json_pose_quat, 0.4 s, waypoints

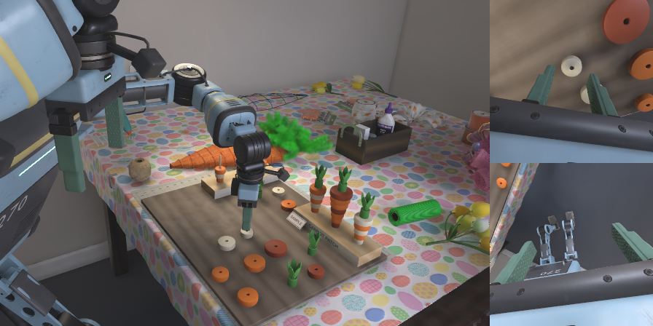R 378 -210 455, 0 0 -100, 0 -100 0, 110. L 534 251 65, 0 0 -100, 3 -100 0, 47. Base. Camera 610 -663 704, -9 88 -46, 99 12 5
{"right": {"position": [0.378, -0.210, 0.455], "rotation": [0.000, -1.000, -0.001, 0.002], "gripper": 0.110}, "left": {"position": [0.534, 0.251, 0.065], "rotation": [0.002, 1.000, 0.013, -0.001], "gripper": 0.047}, "base": [0.000, 0.000, 0.000]}

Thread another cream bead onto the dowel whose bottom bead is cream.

{"left": {"position": [0.535, 0.251, 0.030]}}
